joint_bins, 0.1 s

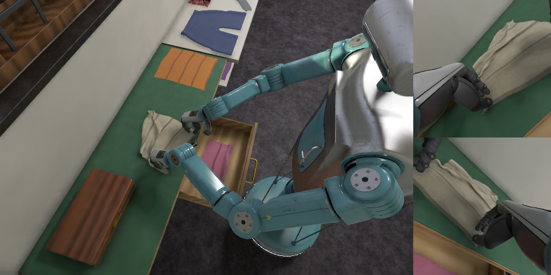R joints 55 7 -64 72 11 -74 66, 583 -40 794, 0 0 -100, 99 -13 0, 12, tips 15 28 124, 21 52 123, 4 60 124. L joints 52 19 -50 68 25 -57 32, 634 156 795, 1 0 -100, -99 12 -1, 10, tips 15 -26 124, 21 -49 125, 4 -53 125. Torso joints 301. Base. Camera 377 526 1696, 12 -52 -85, -96 -29 4

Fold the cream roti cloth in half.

128 128 128 128 128 128 128 0 128 128 128 128 128 128 128 128 128 128 128 128 128 128 128 128 0 129 125 127 128 129 127 128 128 128 128 128 128 128
